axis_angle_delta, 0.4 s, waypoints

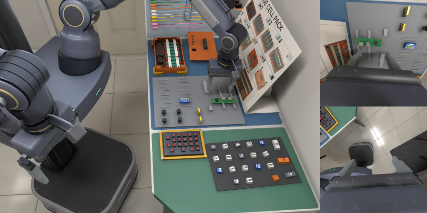R 327 -263 277, 0 0 -100, 0 -100 0, 110. L 567 282 64, -1 0 -100, -91 -40 1, 72. Base. Camera 629 -432 777, -25 58 -77, 92 40 1

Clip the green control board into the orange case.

right position: 0.0 0.0 0.0; rotation: 0.27 0.96 0.01 0.1
left position: 2.4 -1.3 -0.9; rotation: -0.12 -0.78 -0.61 0.5
base: 0.0 0.0 0.0
